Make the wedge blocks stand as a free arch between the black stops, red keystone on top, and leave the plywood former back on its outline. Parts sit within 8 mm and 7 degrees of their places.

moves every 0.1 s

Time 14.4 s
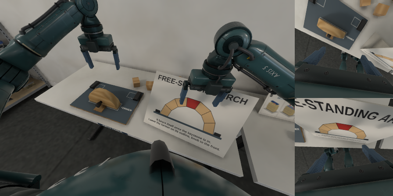C546 R544575316500600500600500492110e607552287 L451562356500600499600500491110e403538307

hold
B500501499
B499505497
B499510495
B498514492
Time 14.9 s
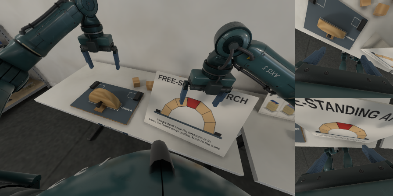C546 R544575316500600500600500492110e607552288 L451562356500600499600500491110e403538307

B497518490
B497523488
B497526486
B496529483
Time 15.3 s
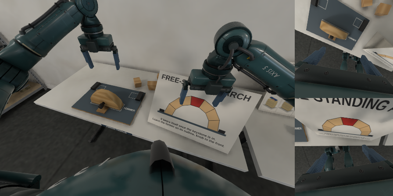C546 R544575316500600500600500492110e607552287 L451562356500600499600500491110e403538307

B496532482
B495534481
B495536480
B495537479
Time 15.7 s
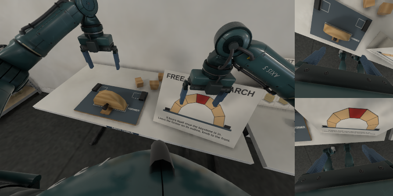C546 R544575316500600500600500492110e607552287 L451562356500600499600500491110e403538307

B496537479
B496537479
B495536480
B495535481
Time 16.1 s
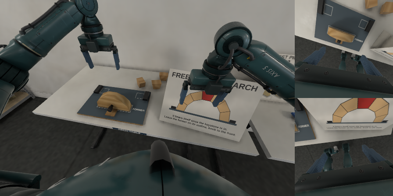C546 R544575316500600500600500492110e605552286 L451563356500600499600500491110e402538308

B496533482
B496530483
B496526485
B497523487
